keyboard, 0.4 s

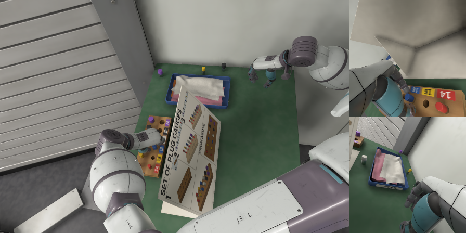R 268 857 689, 1 100 1, -74 0 67, 36, tips 21 29 154, 30 86 154, 6 86 154. L -214 892 421, -5 98 21, -86 7 -51, 17, tips 22 -31 154, 23 -82 155, 9 -53 91. Base. Camera 945, -12 84 53, 99 14 0

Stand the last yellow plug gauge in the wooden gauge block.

L> r26 x2 thumb 1 -3 1 middle -1 -1 1
